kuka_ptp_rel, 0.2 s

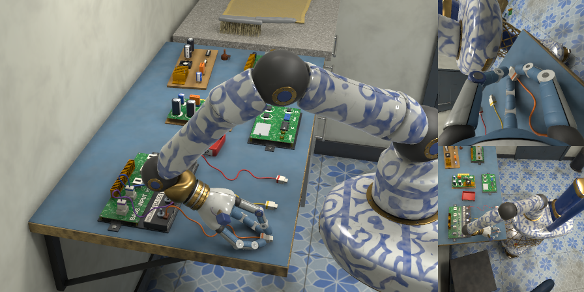R joints -28 57 -17 89 18 95 -3, 344 125 18, -84 -9 -54, 53 5 -84, 16, tips 0 -13 147, 16 7 147, -16 7 147. Torso joints 533. Base. Camera 234 990 830, 19 -80 -56, -97 -23 1

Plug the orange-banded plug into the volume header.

GRIP(14.5)
SET_thumb({thumb_x 0.0, thumb_y 3.2, thumb_z 0.0})
